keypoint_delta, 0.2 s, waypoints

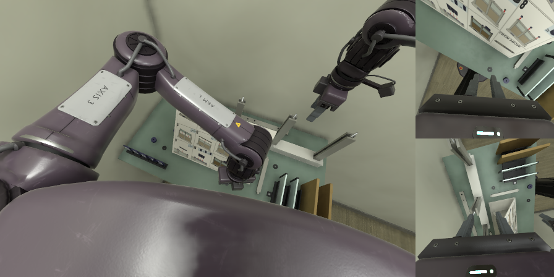R 350 412 325, 1 100 0, -51 0 -86, 50. L 92 593 137, 0 100 0, 100 0 5, 26. Base. Camera 771, 0 88 48, 100 -1 0

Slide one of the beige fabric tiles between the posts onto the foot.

R506502501498500499498500499 L505501501499500499499500499 B510469457
